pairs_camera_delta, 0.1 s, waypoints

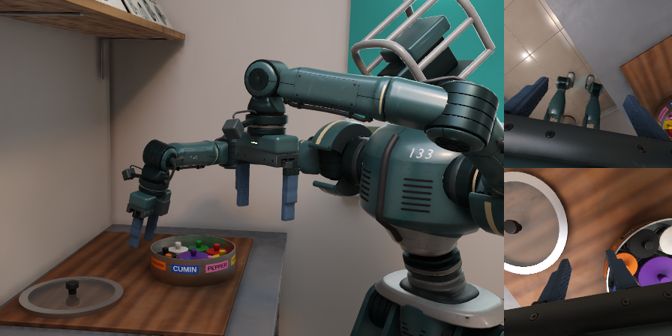R -261 167 1337, -25 94 25, 38 -14 91, 52. L 20 63 944, -3 99 15, -61 -14 78, 110. Base. Camera 1361, 3 -99 -15

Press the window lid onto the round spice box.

R: position x=-60 y=+5 z=-40 rotation rx=-0.1 ry=-1.6 rz=-0.6 grip=+1 | L: position x=+0 y=+1 z=-1 rotation rx=+0.1 ry=+0.0 rz=+0.0 | base forward=+0 left=+0 turn_left=+0.0
